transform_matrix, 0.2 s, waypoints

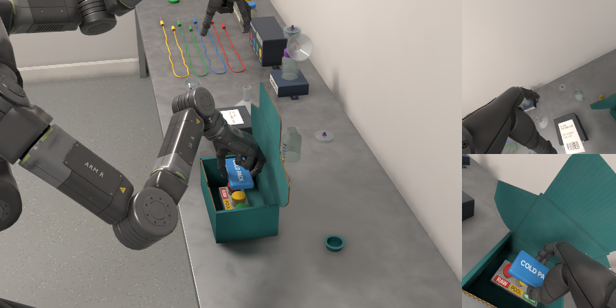R 515 -142 119, 0 0 -100, 97 -23 0, 50, tips 15 13 124, 23 78 125, 6 78 125, -10 42 56, -22 41 51. L 603 130 355, 0 0 -100, -100 0 0, 96, tips 15 12 123, 24 -105 124, 6 -106 125, -10 -40 66, -21 -39 60. Base. Camera -12 -1252 1009, 34 75 -57, 91 -41 0
right matrix: 0.231 0.973 -0.003 0.515 0.973 -0.231 -0.001 -0.142 -0.002 -0.002 -1.000 0.119; gripper: 0.050; thumb: 0.015 0.013 0.124; index: 0.023 0.078 0.125; middle: 0.006 0.078 0.125; ring: -0.010 0.042 0.056; little: -0.022 0.041 0.051
left matrix: 0.002 -1.000 -0.001 0.603 -1.000 -0.002 -0.003 0.130 0.003 0.001 -1.000 0.355; gripper: 0.096; thumb: 0.015 0.012 0.123; index: 0.024 -0.105 0.124; middle: 0.006 -0.106 0.125; ring: -0.010 -0.040 0.066; little: -0.021 -0.039 0.060
base: 0.000 0.000 0.000

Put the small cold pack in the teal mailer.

right matrix: 0.229 0.973 0.000 0.515 0.973 -0.229 0.000 -0.142 0.000 0.000 -1.000 0.087; gripper: 0.035; thumb: 0.016 0.035 0.121; index: 0.023 0.067 0.123; middle: 0.006 0.067 0.123; ring: -0.011 0.042 0.056; little: -0.021 0.041 0.051
left matrix: 0.002 -1.000 0.000 0.603 -1.000 -0.002 -0.002 0.130 0.002 0.000 -1.000 0.355; index: 0.024 -0.106 0.124; middle: 0.005 -0.106 0.125; ring: -0.010 -0.040 0.067
